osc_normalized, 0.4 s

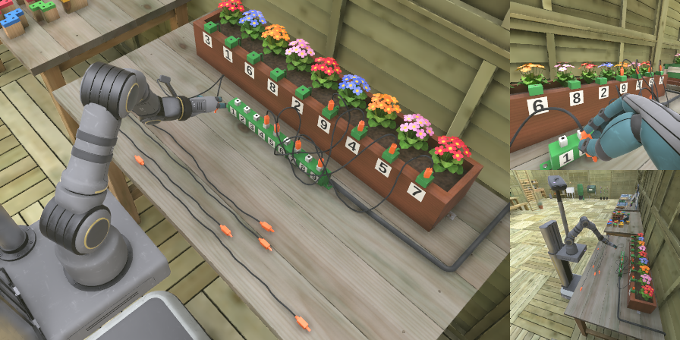R 556 206 118, 67 35 -65, 60 -78 20, 7, tips 13 27 105, 18 46 106, 4 46 106. Base. Camera 12 -572 1035, 40 45 -79, 75 -66 0

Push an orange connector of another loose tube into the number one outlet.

[0.337, 0.060, -0.015, 0.313, -0.301, -0.194, 1.00, 0.001, 0.010, -0.005, -0.005, -0.008, -0.005, 0.000, 0.000, 0.000, 0.000, 0.000, 0.000]
